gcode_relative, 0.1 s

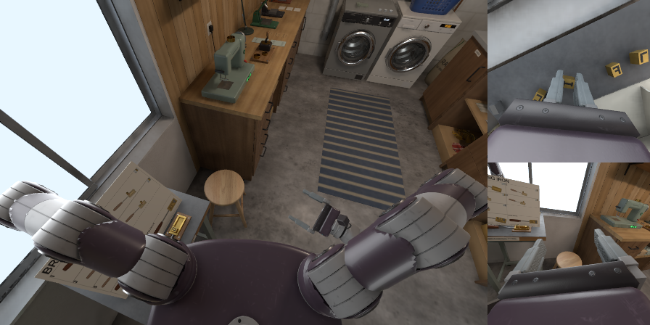R 301 -175 238, 54 84 -7, 79 -48 38, 94. L 240 664 49, 19 18 -96, 66 -75 -1, 23. Base. Camera 14 7 884, 58 3 -81, 6 -100 0

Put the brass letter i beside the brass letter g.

T2 G91 G1 X1.8 Y0.1 Z25.5 A0.1 B0.0 C-0.5 S13.5
